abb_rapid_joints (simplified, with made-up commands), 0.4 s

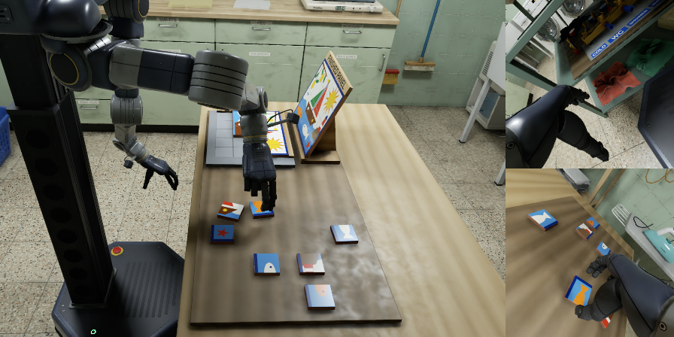R joints 24 92 -122 93 73 -91 154, 458 -212 881, 0 0 -100, 16 -99 0, 64, tips 15 7 124, 24 86 125, 6 86 125, -10 40 66, -22 39 60. L joints 72 -14 31 49 52 -60 -140, 104 290 506, 0 0 -100, -100 0 0, 96, tips 15 12 123, 21 -106 124, 4 -106 125, -13 -107 122, -28 -104 102. Torso joints 605. Base. Camera 363 -1002 1541, 7 81 -59, 100 -5 5
T_ROB_R: MoveAbsJ [23.7,92.3,-121.9,92.8,72.7,-90.8,154.0], v10, fine, tool0;
T_ROB_R: g_MoveTo 64.0;
T_ROB_R: Set_thumb [15.1,7.1,124.4];
T_ROB_R: Set_index [23.7,86.3,125.3];
T_ROB_R: Set_middle [6.2,85.9,125.0];
T_ROB_R: Set_ring [-10.1,40.2,66.2];
T_ROB_R: Set_little [-21.6,38.6,59.6];
T_ROB_L: MoveAbsJ [72.4,-14.5,31.1,49.4,51.9,-60.5,-139.6], v10, fine, tool0;
T_ROB_L: g_MoveTo 96.0;
T_ROB_L: Set_thumb [15.0,12.0,123.1];
T_ROB_L: Set_index [21.1,-105.7,124.2];
T_ROB_L: Set_middle [4.0,-106.2,125.3];
T_ROB_L: Set_ring [-12.5,-106.9,121.5];
T_ROB_L: Set_little [-28.1,-104.4,102.2];
Set_torso [604.6];
Set_base [0.0,0.0,0.0];

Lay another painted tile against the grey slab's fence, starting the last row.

T_ROB_R: MoveAbsJ [22.8,89.4,-124.1,91.0,71.0,-89.0,155.6], v80, fine, tool0;
T_ROB_R: g_MoveTo 62.9;
T_ROB_R: Set_thumb [15.1,9.2,124.4];
T_ROB_R: Set_index [23.7,84.4,125.3];
T_ROB_R: Set_middle [6.2,83.9,125.0];
T_ROB_R: Set_ring [-10.2,40.1,66.2];
T_ROB_R: Set_little [-21.0,38.9,59.0];
T_ROB_L: MoveAbsJ [72.4,-14.8,30.8,50.1,52.0,-60.6,-139.2], v10, fine, tool0;
Set_torso [602.9];
Set_base [-0.1,0.2,0.0];
